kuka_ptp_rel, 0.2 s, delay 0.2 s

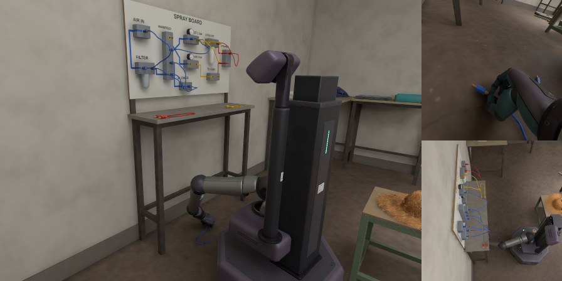R joints -20 100 -37 56 -1 43 153, 603 -142 11, 33 -21 -92, -55 -84 0, 0, tips 18 35 106, 20 49 107, 6 43 66, -10 40 59, -21 40 54. Torso joints 107. Base. Camera -502 873 996, 71 -66 -25, -68 -74 2

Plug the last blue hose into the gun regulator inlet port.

SET_middle({middle_x 0.0, middle_y 1.0, middle_z -1.0})
SET_ring({ring_x -0.9, ring_y 0.6, ring_z -0.4})
